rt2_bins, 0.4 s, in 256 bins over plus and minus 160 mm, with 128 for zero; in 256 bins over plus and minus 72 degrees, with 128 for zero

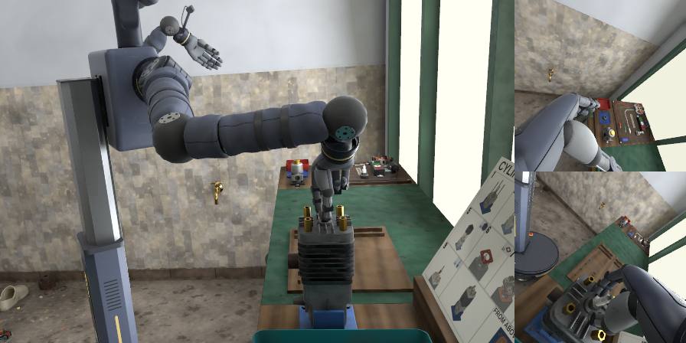R 230 -655 264, 0 0 -100, 41 91 0, 30, tips 15 24 124, 23 69 126, 7 69 125, -10 40 66, -21 39 60. L 480 371 554, 64 -54 -55, -44 -84 32, 96, tips 15 12 123, 21 -106 124, 4 -106 125, -13 -107 122, -28 -104 102. Base. Camera -273 -1347 576, 45 86 -26, 88 -48 -7

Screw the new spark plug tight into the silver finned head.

0 127 127 128 128 128 128 203 128 132 128 128 123 128 128 124 128 128 128 128 128 128 128 128 128 128 128 128 128 0 128 128 128 128 128 128 128 128 128 128 128 128 128 128 128 128 128 128
